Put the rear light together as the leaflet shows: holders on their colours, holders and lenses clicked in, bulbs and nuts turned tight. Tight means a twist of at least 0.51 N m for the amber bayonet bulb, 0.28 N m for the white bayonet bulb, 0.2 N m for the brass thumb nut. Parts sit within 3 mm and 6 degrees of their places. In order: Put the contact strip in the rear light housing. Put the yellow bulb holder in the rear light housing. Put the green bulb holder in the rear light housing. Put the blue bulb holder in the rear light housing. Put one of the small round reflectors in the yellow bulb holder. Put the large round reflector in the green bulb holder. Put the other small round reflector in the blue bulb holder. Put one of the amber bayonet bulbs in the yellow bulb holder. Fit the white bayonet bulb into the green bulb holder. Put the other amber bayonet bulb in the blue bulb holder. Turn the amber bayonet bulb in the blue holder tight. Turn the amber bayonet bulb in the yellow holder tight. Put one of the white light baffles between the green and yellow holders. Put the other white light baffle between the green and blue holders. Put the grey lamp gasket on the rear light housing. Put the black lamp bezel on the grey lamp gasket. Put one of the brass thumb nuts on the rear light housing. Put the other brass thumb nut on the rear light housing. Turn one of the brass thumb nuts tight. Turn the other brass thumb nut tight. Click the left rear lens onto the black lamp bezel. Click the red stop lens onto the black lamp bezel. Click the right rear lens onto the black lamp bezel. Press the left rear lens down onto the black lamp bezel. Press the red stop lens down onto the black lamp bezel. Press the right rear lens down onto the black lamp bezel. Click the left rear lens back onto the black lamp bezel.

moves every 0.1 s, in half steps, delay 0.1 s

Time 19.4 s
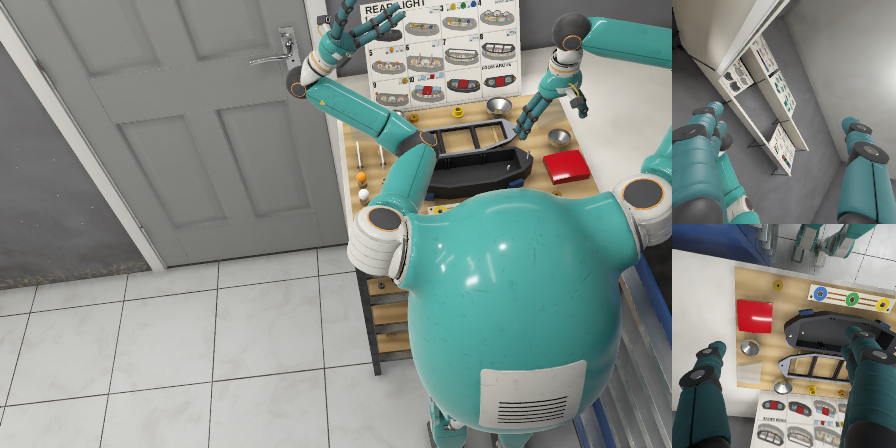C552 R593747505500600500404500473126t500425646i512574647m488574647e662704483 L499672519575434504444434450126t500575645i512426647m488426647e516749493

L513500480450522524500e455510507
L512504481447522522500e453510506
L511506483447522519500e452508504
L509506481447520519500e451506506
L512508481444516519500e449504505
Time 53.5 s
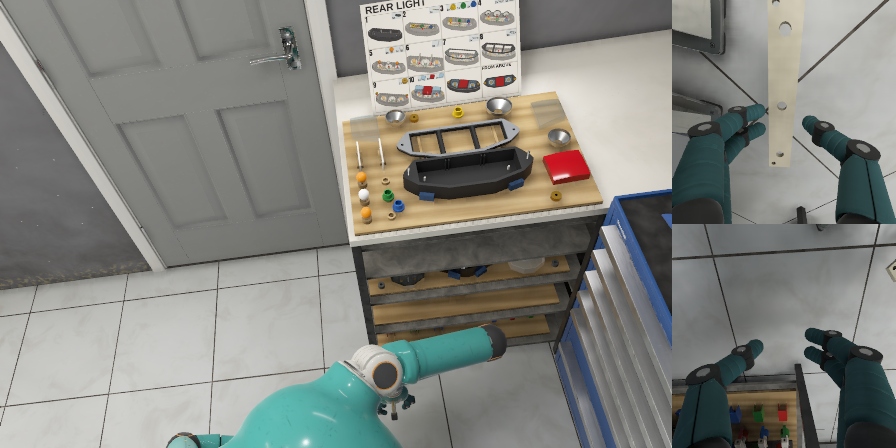C552 R490960428500600500400500493046t500468645i512531646m488531646e554864430 L416987390500600500426500567042t500530645i512471646m488471646e349898381

hold
L500508500
L501516499
L501520499
L501520499
L503518500
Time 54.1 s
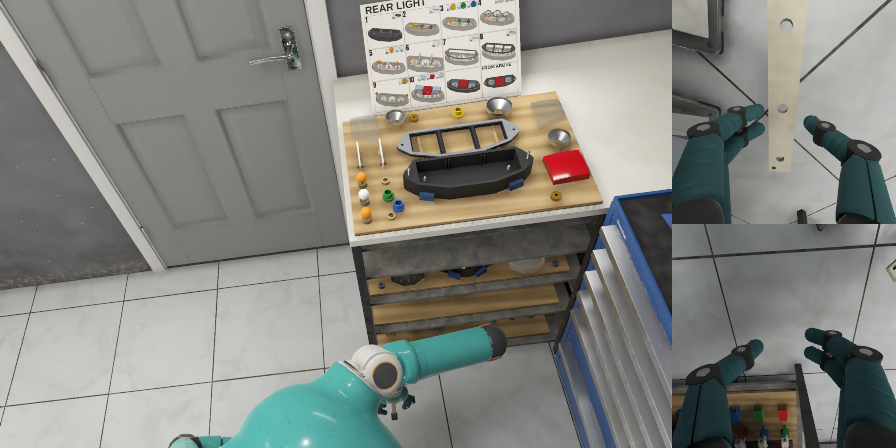C552 R490960428500600500400500493046t500468645i512531646m488531646e554864430 L416990389500600500426500567043t500531645i512471646m488471646e350899380

L501514501
L500508500
hold
hold
hold
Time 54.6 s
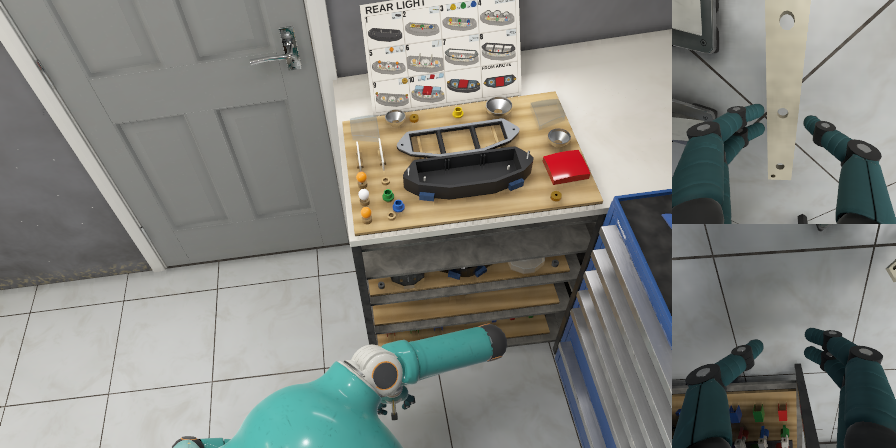C552 R490960428500600500400500493046t500468645i512531646m488531646e554864430 L416993389500600500426500567043t500531645i512471646m488471646e351900379

Lt500492500i500508500m500508500
Lt500488500i500512500m500511500
Lt500488500i500512500m500511500
Lt500501500i500499500m500499500
Lt500499498i500501498m500500499
Lt500493498i500506498m500506499
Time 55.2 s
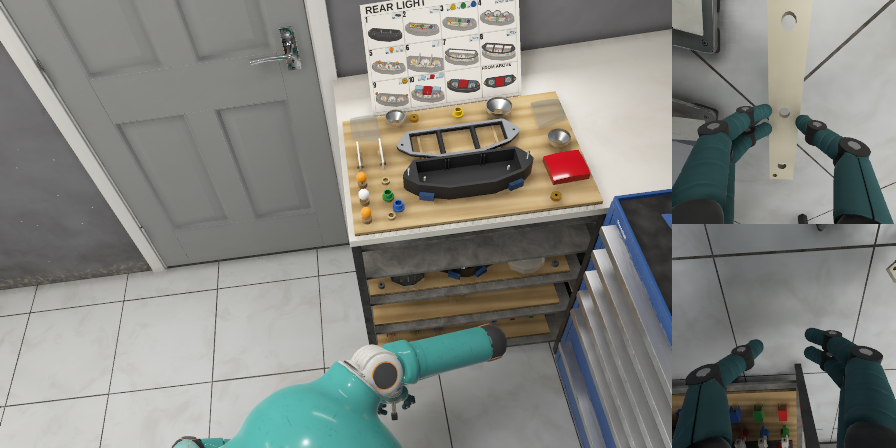C552 R490960428500600500400500493046t500468645i512531646m488531646e554864430 L416993389500600500426500567027t500522646i512478647m488478646e351900379

Lm500507499
hold
Lt500497499i500504499
Lt500496499i500505499m500504499
Lt500495499i500506499m500505499
L499502501500496500500t500494498m500506499
L502502504500490500500t500493497i500507498m500506498
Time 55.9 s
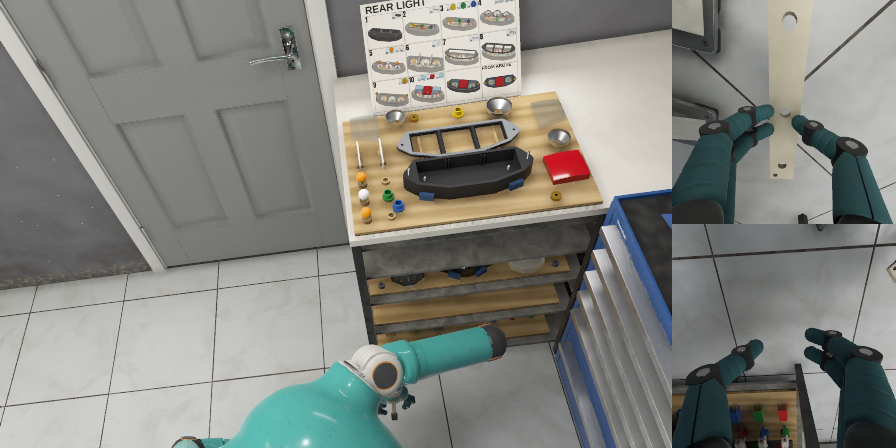C552 R490960428500600500400500493046t500468645i512531646m488531646e554864430 L416993389500600500425500567019t500517645i512481646m488481646e351900379

L502504507500484500500t500492497m500507498
L505504510500480500500i500508497m500508497
L506502511500476500500t500490496m500509497e507506496
L506502514501472501500e508506494
L507502512501472501500e508508491
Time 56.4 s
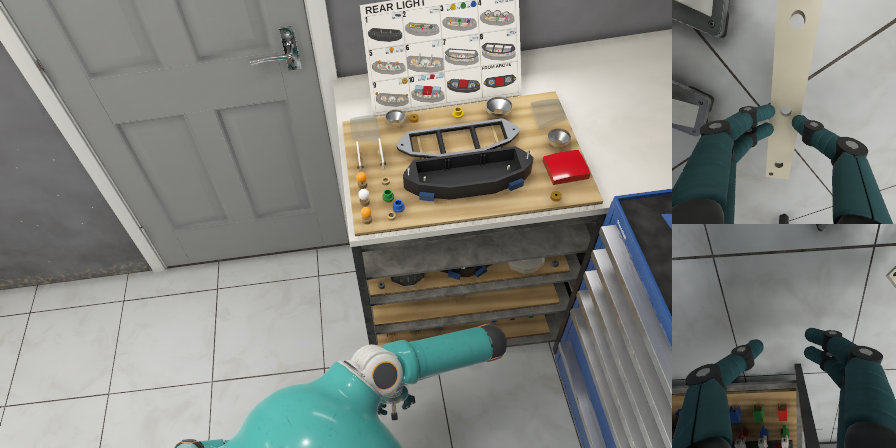C552 R490960428500600500400500493046t500468645i512531646m488531646e554864430 L417993391500600500415500553019t500518645i512482646m488481646e352902378

L506502511500472500500
L506502511500472500500
L506502511500472500500
L506502511500472500500
L506502511500474500500
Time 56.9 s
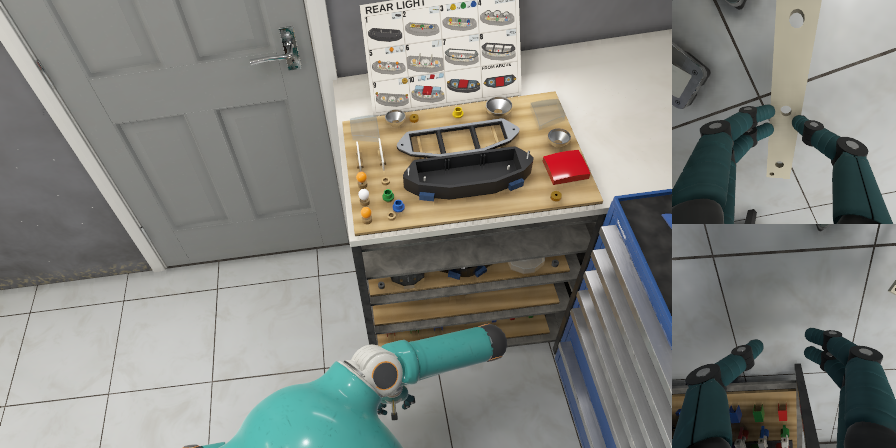C552 R490960428500600500400500493046t500468645i512531646m488531646e554864430 L419993394500600500404500529019t500518645i512482646m488481646e354904375

L506502511501474501500
L506502511501474501500
L505502510500476500500
L504502507500482500500e507502498
L504502504500488500500
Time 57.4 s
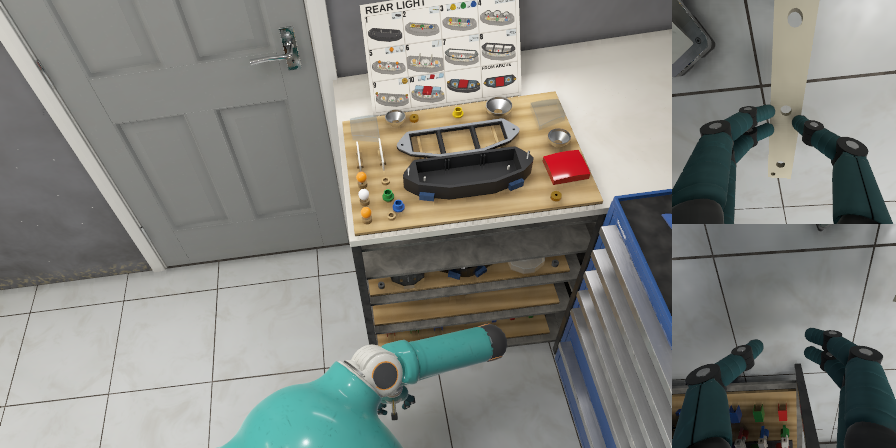C552 R490960428500600500400500493046t500468645i512531646m488531646e554864430 L420993396500600500400500507019t500518645i512482646m488482646e356906372

hold
hold
L500494500
L500486500t500493497i500506498m500506498
L500482503t500498500i500502500m500502500
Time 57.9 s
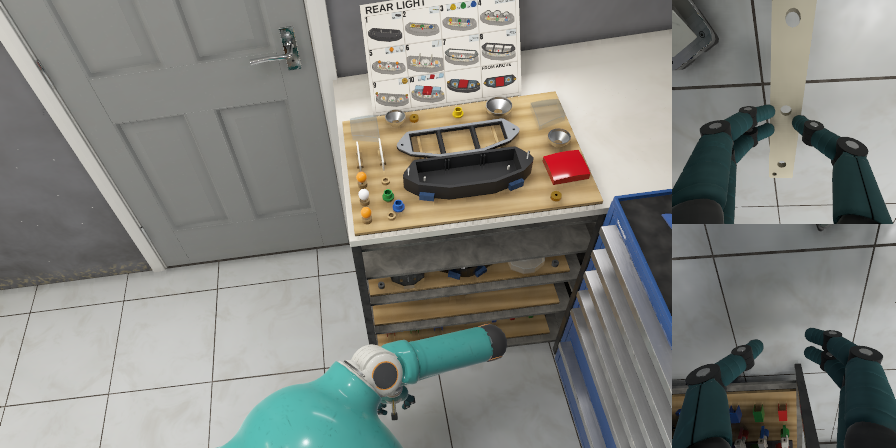C552 R490960428500600500400500493046t500468645i512531646m488531646e554864430 L421992396500600500400500503019t500518645i512482646m488482646e356906372

L501482501t500502501i500499501m500499501
L500490500t500503501
hold
Li500499500
hold
L500500503t500504500i500496500m500496500
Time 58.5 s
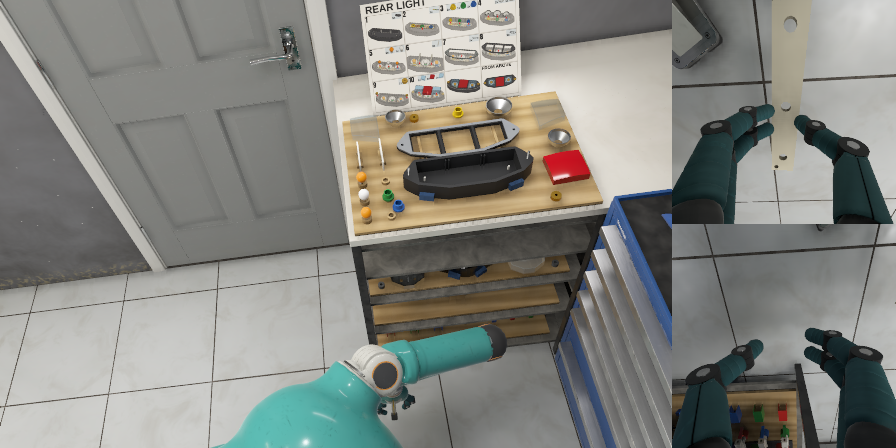C552 R490960428500600500400500493046t500468645i512531646m488531646e554864430 L421989397500600500400500503022t500520646i512482647m488481647e355906372

L501498520t500512500i500488500m500488500
L501498537500502500500t500512500i500487500m500487500
L502500545
L502500551500502500500
L502498551e514488532
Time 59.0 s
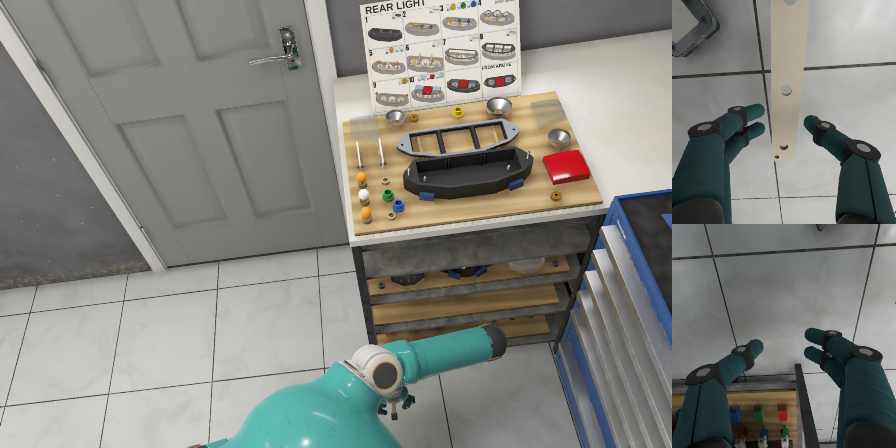C552 R490960428500600500400500493046t500468645i512531646m488531646e554864430 L421989403500600500400500504046t500532646i512469647m488470647e357905375

L503498549500502500500
L500500550
L501500542501502499500
L501500525
hold
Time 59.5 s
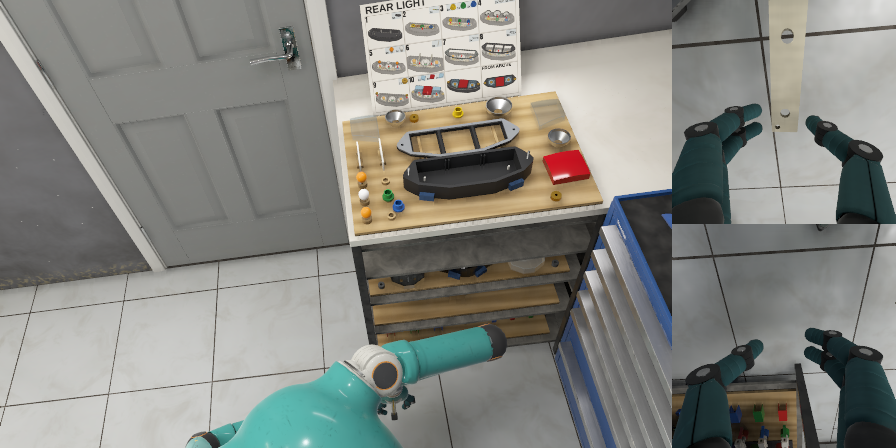C552 R490960428500600500400500493046t500468645i512531646m488531646e554864430 L421989417500600500400500506048t500533646i512468647m488468647e361902383

hold
hold
L497508503500496500500
L496514507499492501500
L497518506
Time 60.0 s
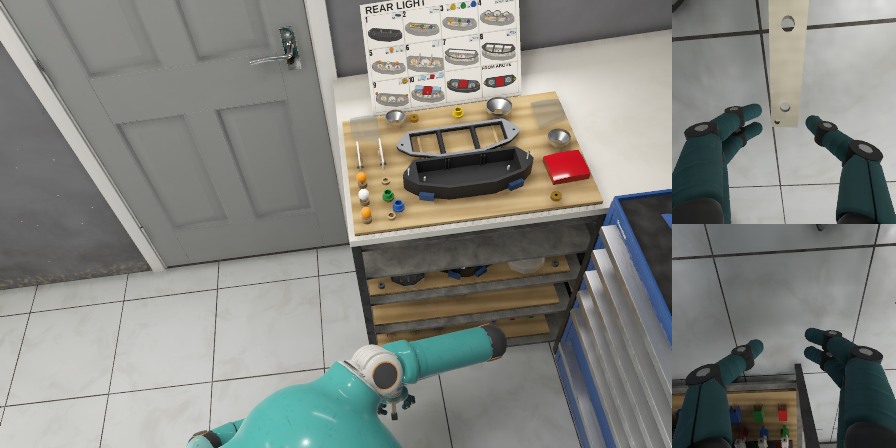C552 R490960428500600500400500493046t500468645i512531646m488531646e554864430 L421990418500600500400500504048t500533646i512468647m488468647e362902383

L499520501
L500520500
L500518500
L500510500
hold
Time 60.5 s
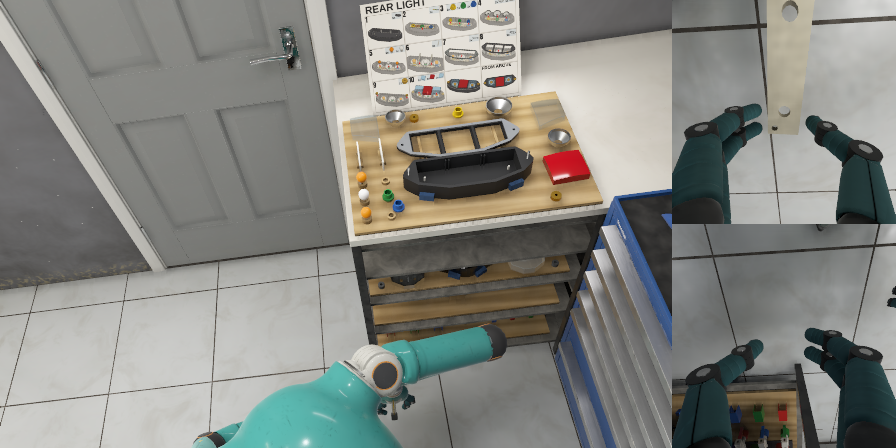C552 R490960428500600500400500493046t500468645i512531646m488531646e554864430 L421995419500600500400500503049t500533646i512468647m488468647e365903382

L500500500
hold
Lt500497500i500504500m500504500
L500502500t500493499i500505499m500505499
Lt500497500i500503500m500503500
L500502500t500492498i500506499m500506499
Lt500501500i500500501m500500501
Li500499500m500499500
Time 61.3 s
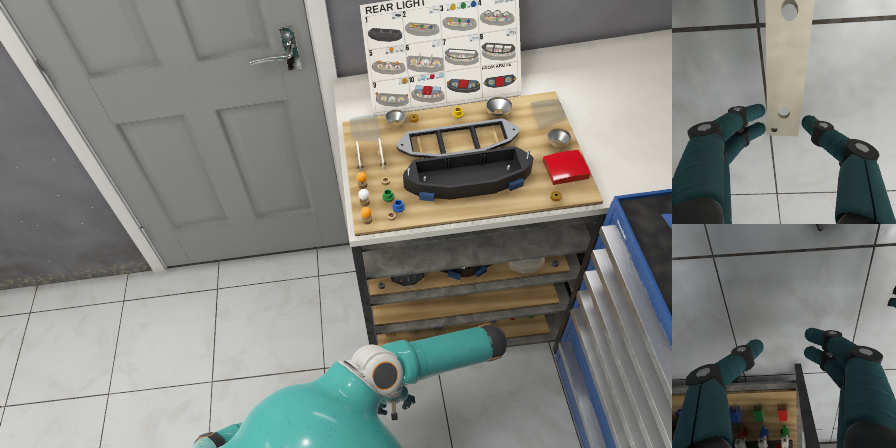C552 R490960428500600500400500493046t500468645i512531646m488531646e554864430 L421995419500600500400500503039t500528645i512472646m488472646e365903382

Li500498500
Lm500499500
hold
Lt500496500i500504500m500504500
Lm500505500
Lt500496500i500505500m500505500
Lt500496500i500505500m500505500
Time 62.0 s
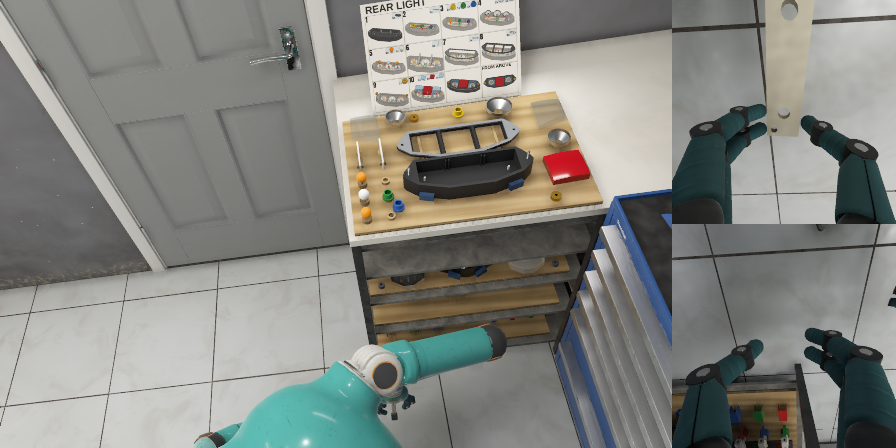C552 R490960428500600500400500493046t500468645i512531646m488531646e554864430 L421995419500600500400500503036t500527645i512474646m488474647e365903382

Lt500499500i500501500m500501500
Lt500487496i500509497m500510497
Lt500474489i500519493m500519493
Lt500466483i500526490m500526489
Lt500468484
Lt500468484i500526490m500527489
Li500527490
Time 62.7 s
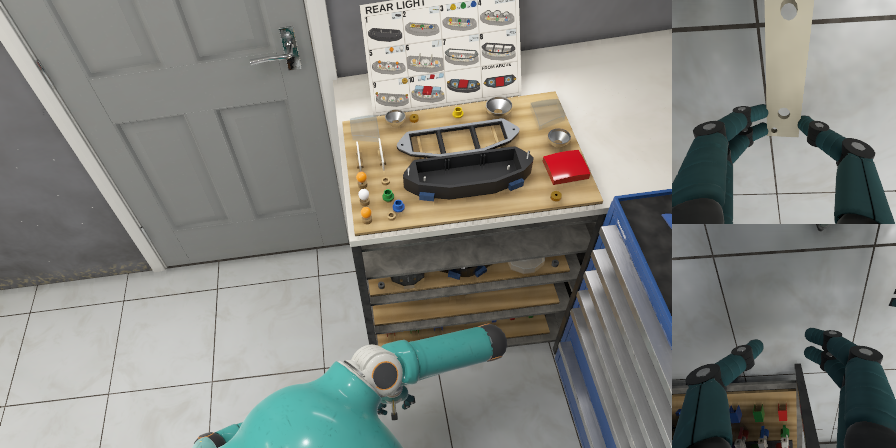C552 R490960428500600500400500493046t500468645i512531646m488531646e554864430 L421995419500600500400500503030t500523644i512476646m488477646e365903382

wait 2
L500492500
L500482500
L500474500
L499470501
L497464509e482486513
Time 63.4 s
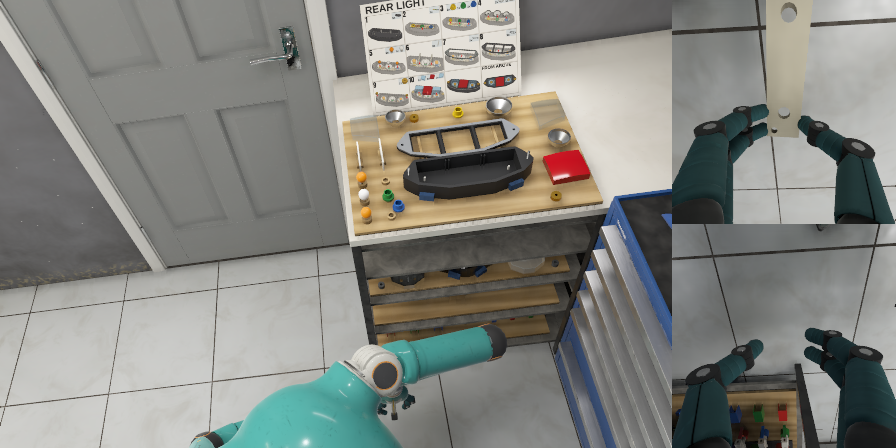C552 R490960428500600500400500493046t500468645i512531646m488531646e554864430 L421991419500600500400500503030t500523644i512476646m488477646e363903382

L493460516500500500500e482482519
L487460529
L484464540
L484466540
L487472534
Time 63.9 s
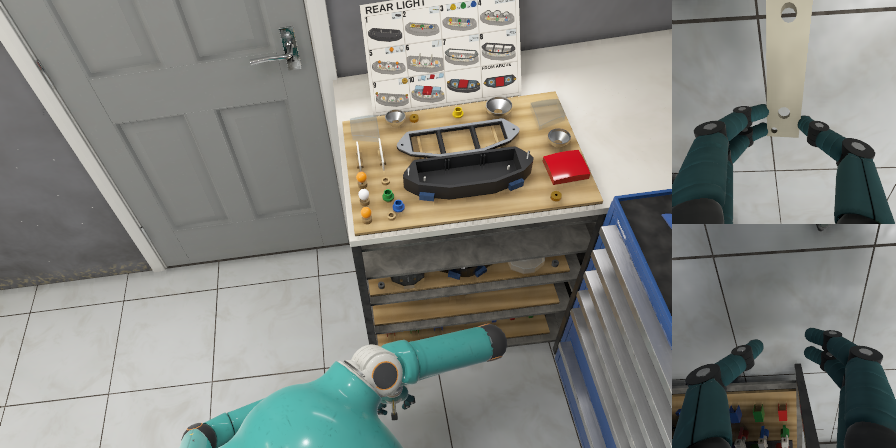C552 R490960428500600500400500493046t500468645i512531646m488531646e554864430 L418981426500600500400500503030t500523644i512476646m488477646e359898387

L492484520
L497496506
hold
hold
L490488493500510500500
L475472485500522500500
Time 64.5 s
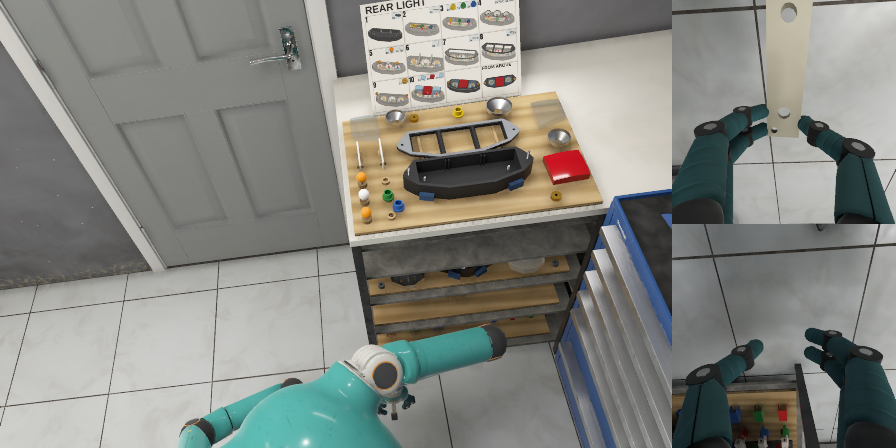C552 R490960428500600500400500493046t500468645i512531646m488531646e554864430 L416978429500600500400500503030t500523644i512476646m488477646e358896389

L464460480499532499500
L458452475499540499500
L454446470500544500500e434458504
L452444469500544500500e434452504
L454444470497544500500e439450501
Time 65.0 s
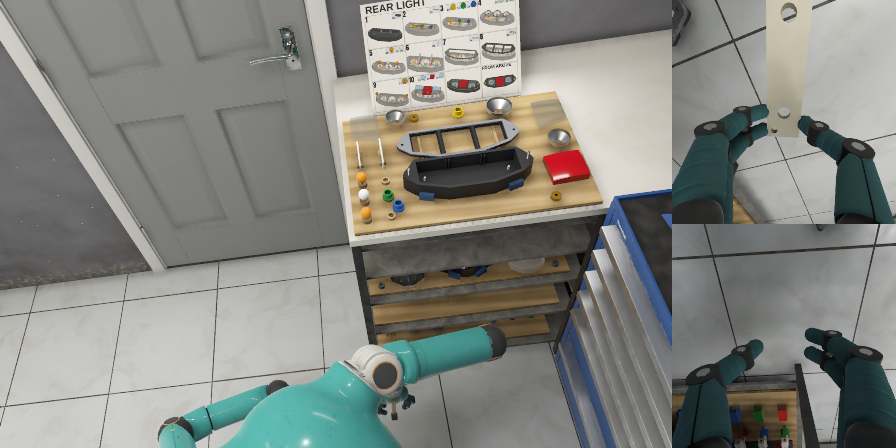C552 R490960428500600500400500493046t500468645i512531646m488531646e554864430 L407967423500600501406500533030t500523644i512476646m488477646e343889389

L452444472497544500500e443450496
L452446472499544499500e446448493
L455450472500542500500e447448492
L464458477499534501500
L473468483497526500500
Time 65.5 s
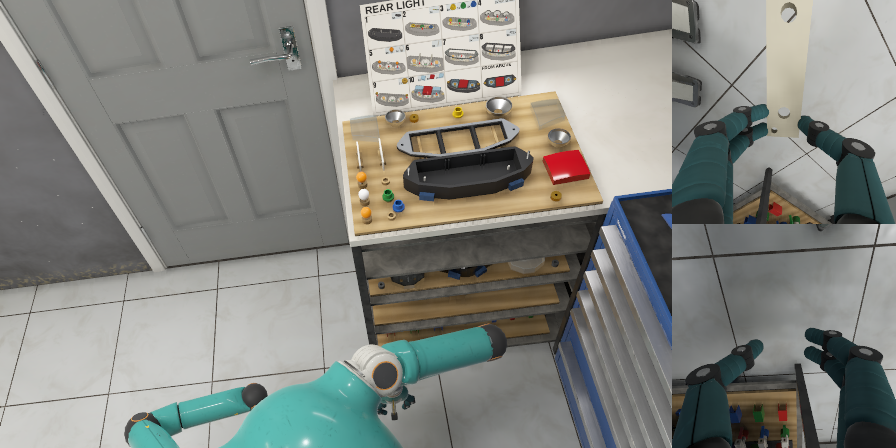C552 R490960428500600500400500493046t500468645i512531646m488531646e554864430 L394952415500600501427500569029t500523644i512476646m488477646e327875387

L486482492
L496494499500504500500
L499500501
L500500500499500501500
hold
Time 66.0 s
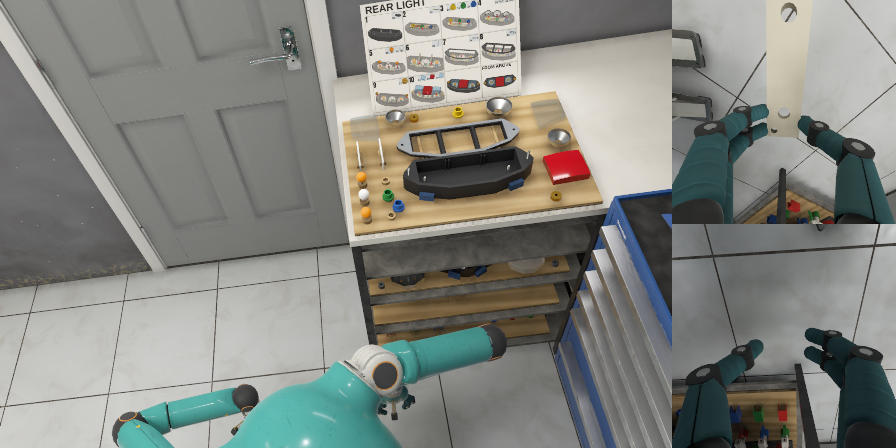C552 R490960428500600500400500493046t500468645i512531646m488531646e554864430 L390947413501600500436500577029t500523644i512476646m488477646e323870386

hold
Lt500469485i500527488
R500496500 L500498500
R500490500e503492494 L500490500e501502487
R500484500e503486491 L499482501e504500479
R500478500501500501500e503480494 L500478500e504492479
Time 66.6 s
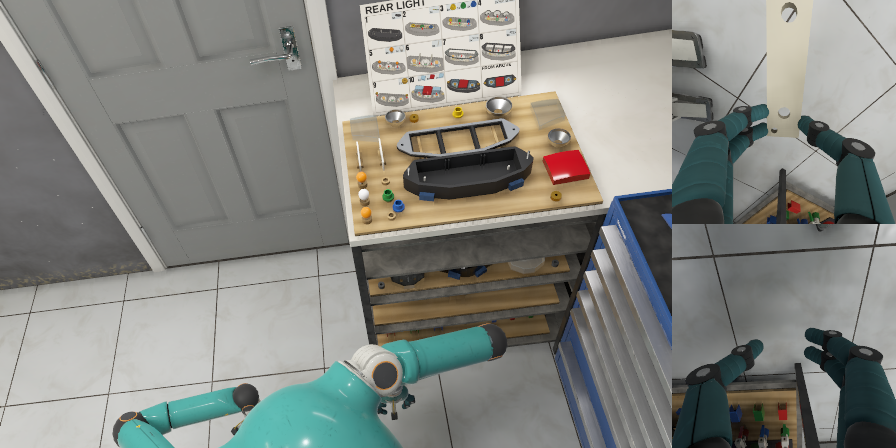C552 R490959428500600500400500493046t500468645i512531646m488531646e554863430 L391946413500600500436500577029t500523644i512477646m488477646e323871386

R500472500e501474496 L500472500e506484481
R500466500e501468496 L500464500501500501500e508474480
R500460500e503464494 L501458501e508466480
R500454500e503460494 L501452501e508462480
R499448501e503456497 L500448500e506460481
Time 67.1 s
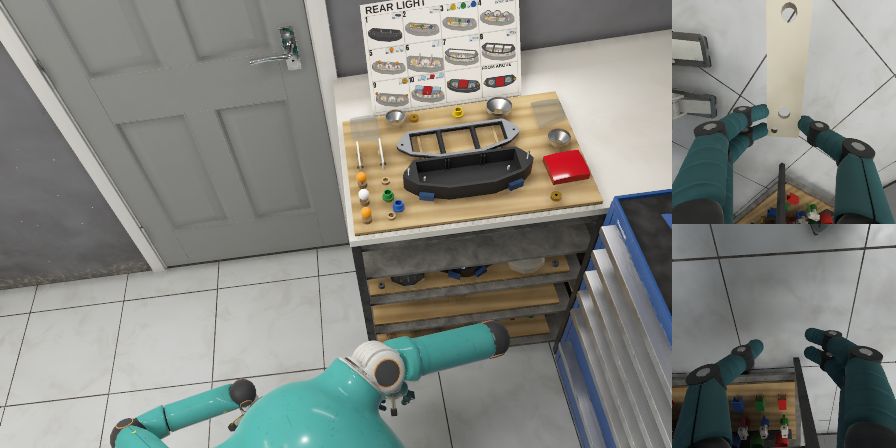C552 R490951428500600501400500493046t500468645i512531646m488531646e555855429 L390937413500600501436499577029t500523644i512477646m488477646e325865380

R499448501e503456497 L499450501e505458483
R499456501e501462496 L500458500e507458484
R499460501e501462496 L500458500e508458486
R500460500e501462496 L500458500e508458486
R500458500e503462494 L500458500e508456486
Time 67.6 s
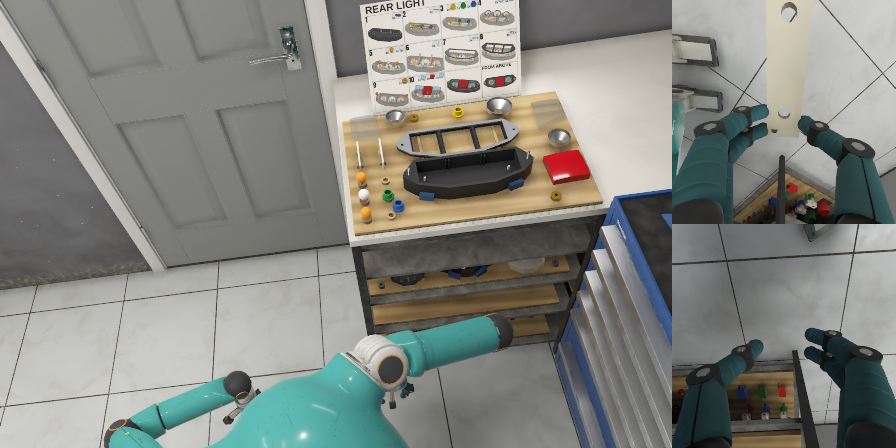C552 R490937428500600501400500493046t500468645i512531646m488531646e555844428 L390924413500600501436499577029t500523644i512477646m488477646e327853375

R500458500e501462493 L501460499e508456488
R500458500e501460496 L501458501e508456488
R500462500e501462496 L500460500e508458488
R500460500e501462496 L500460500e505458489
R500460500e501464496 L500460500e507460490
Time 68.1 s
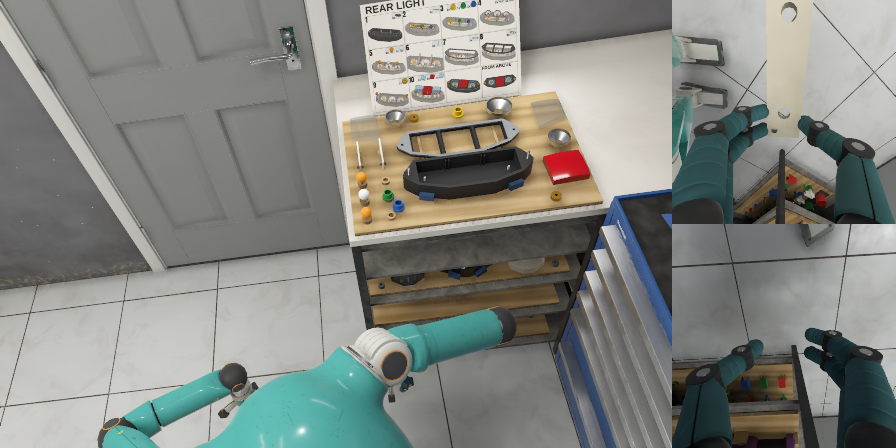C552 R490926428500600501400500493046t500468645i512531646m488531646e556833426 L390912413500600501436499577029t500523644i512477646m488477646e330841372

R500458500e503462497 L500458500e505460491
R499460501e501464499 L500458500e505460491
R500460500e500464497 L500460500e505460491
R500462500e500464497 L500464500e505462491
R500458500500498500500e501462499 L501458501e504460493
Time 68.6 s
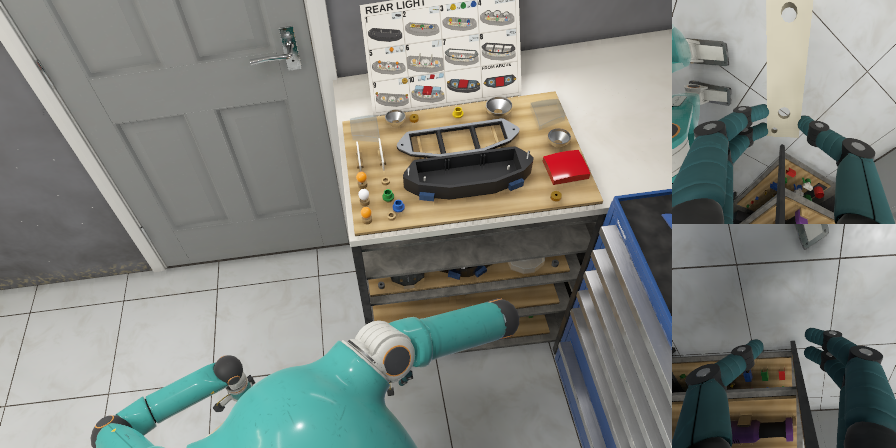C552 R490915428500600501400500493046t500468645i512531646m488531646e556823425 L390901413500600501436499577029t500523644i512477646m488477646e331830369

R500460500e501462499 L500458500e503460494
R500462500e501464499 L500460500e503462494
R500462500e501464499 L499462501e504462493
R500462500e501462499 L499462501e504462493
R500458500e501460499 L500458500e503460494
